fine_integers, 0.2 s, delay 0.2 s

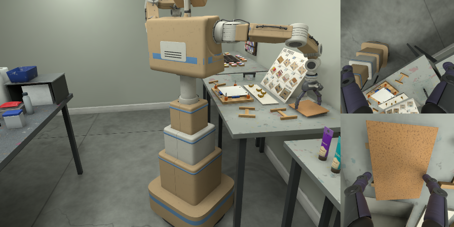R 337 -597 851, 3 -4 -100, -78 63 -5, 120, tips 0 -68 146, 0 68 147. L 390 428 1130, 0 0 -100, 98 18 0, 126, tips 0 101 127, 0 -103 129. Base. Camera -1124 -948 1412, 65 65 -40, 68 -73 -6
33730,-59735,85104,-13474,28191,-730,11954,0,-6841,14601,0,6774,14682,39047,42769,113038,-20070,-24152,10,12610,0,10107,12650,0,-10270,12868,0,0,0

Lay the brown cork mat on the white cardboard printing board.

33775,-59711,85520,-13473,28193,-737,12610,0,-7941,14301,0,7974,14381,39081,42779,113010,-20066,-24143,17,12610,0,10173,12587,0,-10259,12879,14,-7,2
